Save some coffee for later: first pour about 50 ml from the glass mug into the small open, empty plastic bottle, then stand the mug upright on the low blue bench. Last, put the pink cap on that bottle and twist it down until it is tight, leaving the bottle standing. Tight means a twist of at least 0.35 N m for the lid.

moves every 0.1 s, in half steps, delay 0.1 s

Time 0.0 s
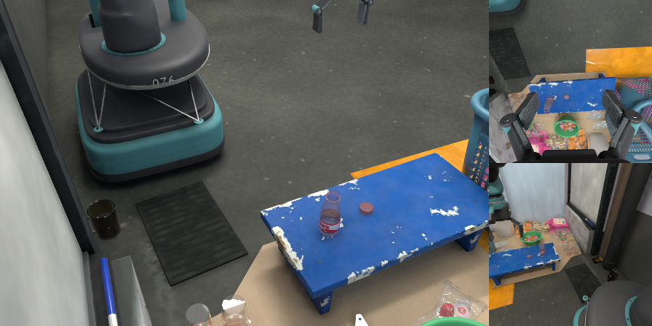C539 R548591475500600500594500535096e470488511

hold
R489506496500496500500
R471514492500490500500
R448524486500484500500
R428534482500478500500
R412542477500472500500
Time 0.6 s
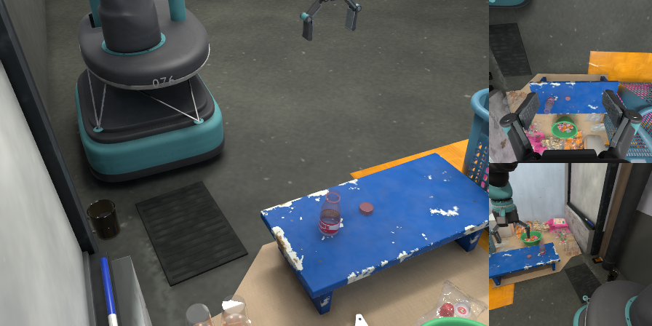C539 R540595473500600500590500543096e468487510

R403546475500468500500
R400546474500466500500
R400546474500466500500
R400548474498468501500
R400548474498468501500
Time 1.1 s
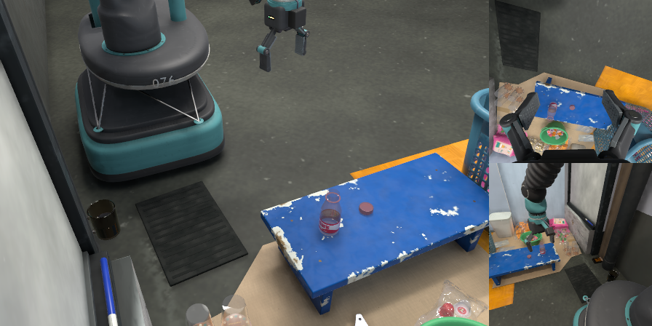C539 R514608466501600500573499568096e458483507

R400548474499468503500
R400548474499468503500
R400548474498466501500
R400548474500466500500
R400548474500468500500
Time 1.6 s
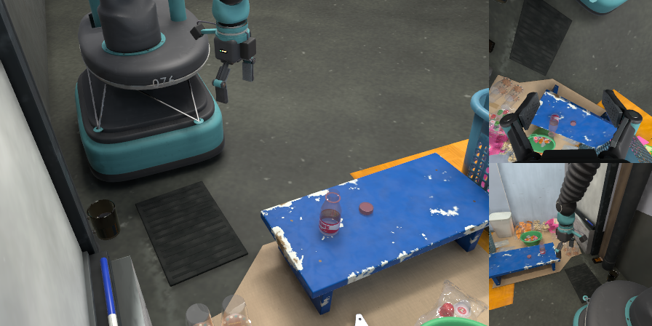C539 R488621459501600500550500587096e451483500

R399548472498468501500
R399548472499466503500
R400550474499466503500
R402550473498468501500
R401548471498468501500
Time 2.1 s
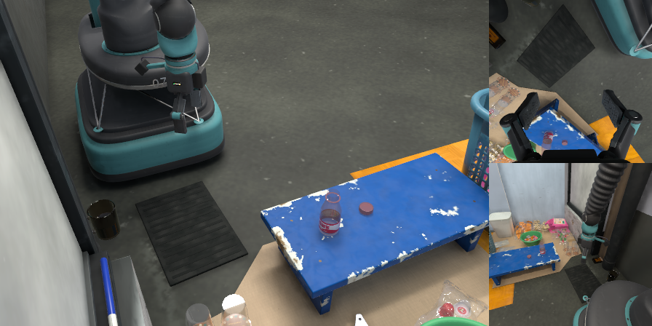C539 R461634452501600501521499598096e444486487

R399548472499468503500
R400550474499466503500
R401550471498466501500
R401550471498468501500
R401552471499468503500
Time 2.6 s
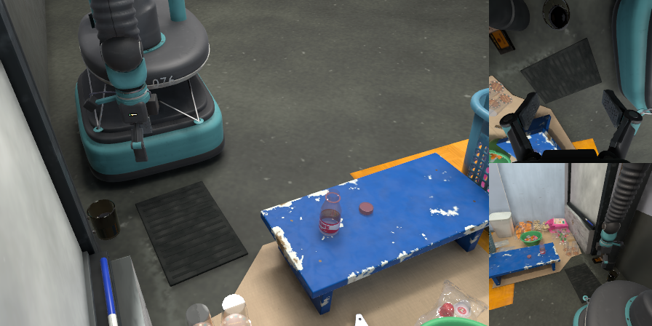C539 R435647445501600500491500600096e431494471

R402554473499468503500
R406560473498470501500
R411568475498472501500
R427574478499476503500
R447576484501482502500
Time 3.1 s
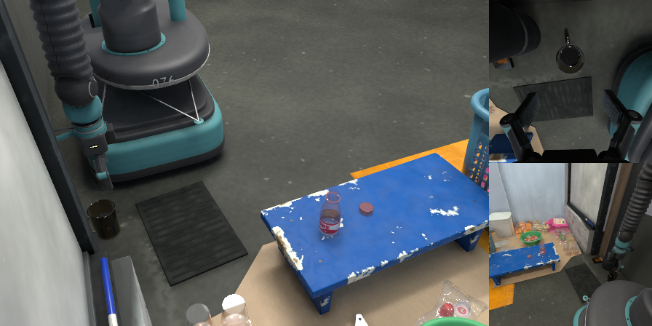C539 R410663438500600500464500593096e413508456

R470568490500490500500
R487552493
R496530496
hold
hold
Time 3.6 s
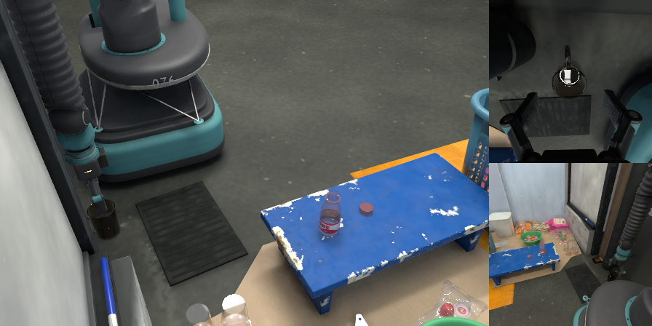C539 R404677437500600500458500591096e406522446

hold
hold
R502520499
R502542499
R500560500
R500564500
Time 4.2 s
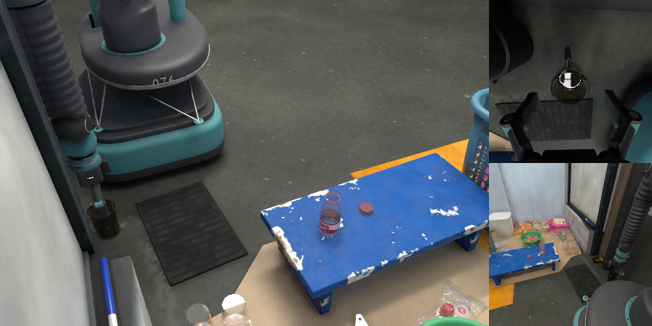C539 R405682436500600500458500591096e405526444

R500558500
R500542500
R500522500
hold
hold
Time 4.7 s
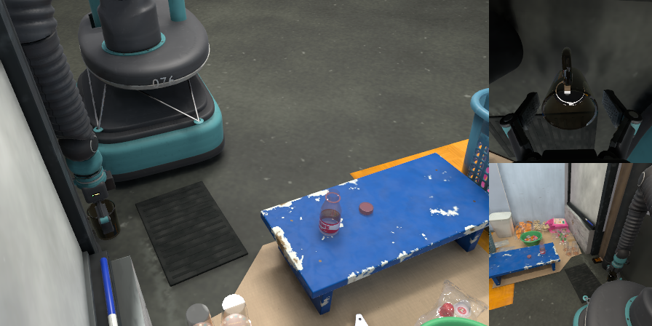C539 R405694436500600500458500591096e405539438

hold
R500500500500500500460
R500500500500500500460
R500500500500500500460
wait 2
R500500500500500500460
R500500500500500500460
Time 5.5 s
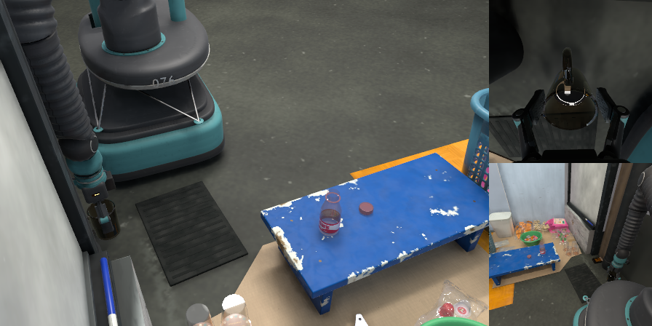C539 R405694436500600500458500591071e405539438

R500500500500500500490
R500492500500500500490
R501476502500500500490
R505456502500498500500
R513438503
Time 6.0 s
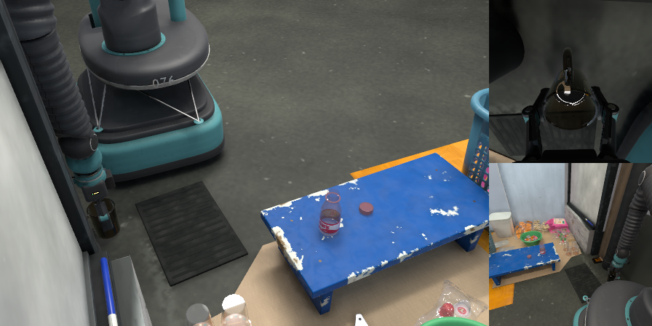C539 R405692437500600500458500591064e405537439

R521422507500496500500
R532408511500492500500
R546404506500490500500
R558406500499490503500
R573418490500488504500
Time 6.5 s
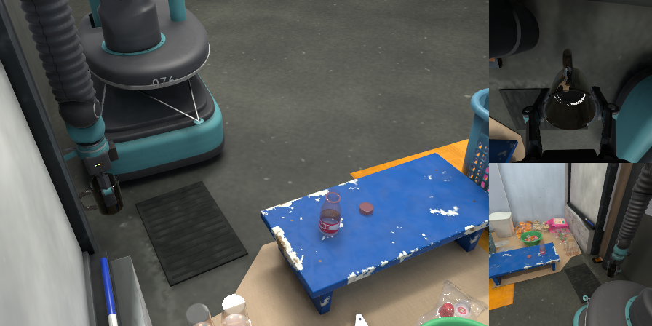C539 R412671438500600499453501588064e412517449

R587434477496486506500
R598452467495484507500
R602466458495484507500
R604476453495486507500
R603482451495486507500
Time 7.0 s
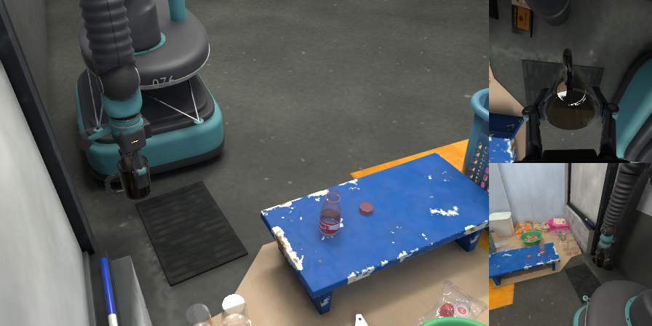C539 R435655432494600496442500582064e433504460

R605486450493486508500
R604486448493486508500
R604486448492486506500
R604486448492486506500
R604486448492486506500
